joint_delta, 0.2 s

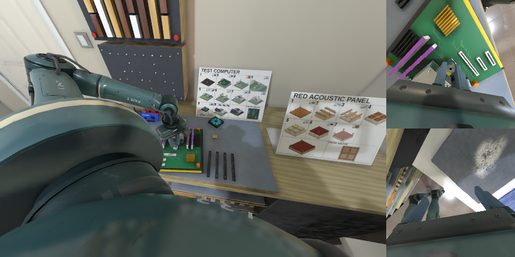R joints 100 83 -94 118 -86 95 -145, 362 -380 216, 0 0 -100, 0 -100 0, 110. L joints 18 96 -44 128 -102 66 118, 287 391 78, 0 0 -100, -99 16 0, 19. Torso joints 435. Base. Head 46 44. Camera 86 59 546, 50 51 -70, 72 -69 0

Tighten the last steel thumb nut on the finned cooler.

L493496509500497509244481 B500500500 E499500
